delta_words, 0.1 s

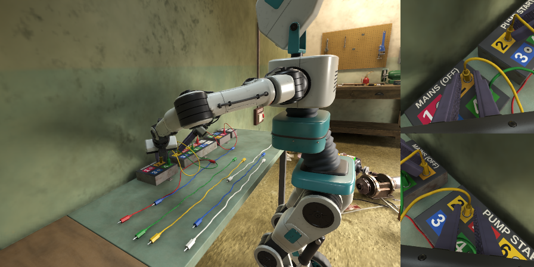R -128 375 1090, -71 70 -7, -10 -1 99, 22. L -212 377 963, -20 70 68, 96 0 28, 22. Base. Camera 450, -2 27 96, 100 7 0

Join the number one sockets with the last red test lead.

R right 17 up 16 away 2 L right 4 up 17 near 16 tipaway 0 B500500500
